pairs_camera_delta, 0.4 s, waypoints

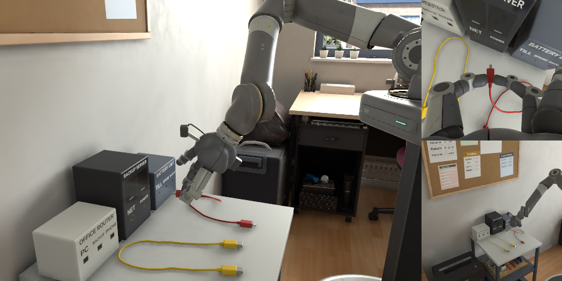R -66 129 858, -58 76 28, -1 -35 94, 9, tips 0 -20 156, 30 126 155, 0 13 160, -30 126 156. Base. Camera 468, 1 -95 -30

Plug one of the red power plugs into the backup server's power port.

position x=-38 y=+23 z=+5 rotation rx=+0.0 ry=+17.5 rz=+5.4 grip=-9 thumb thumb_x=+0 thumb_y=+10 thumb_z=-4 index index_x=+0 index_y=-1 index_z=+0 middle middle_x=+0 middle_y=-19 middle_z=-12 ring ring_x=+0 ring_y=+0 ring_z=+0 | base forward=+0 left=+0 turn_left=+0.0
